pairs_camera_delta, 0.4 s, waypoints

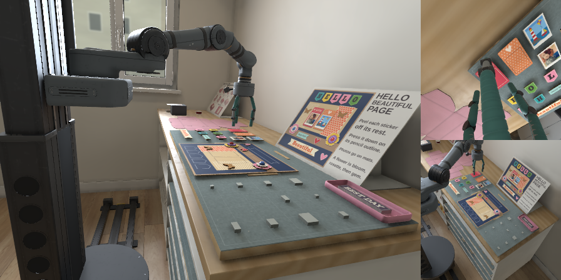R 149 -83 1128, -7 97 24, 27 25 -93, 91. Base. Camera 251, 7 -97 -25

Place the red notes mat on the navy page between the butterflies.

position x=+0 y=+4 z=+0 rotation rx=-3.0 ry=+45.1 rz=+11.0 | base forward=+0 left=+0 turn_left=+0.0
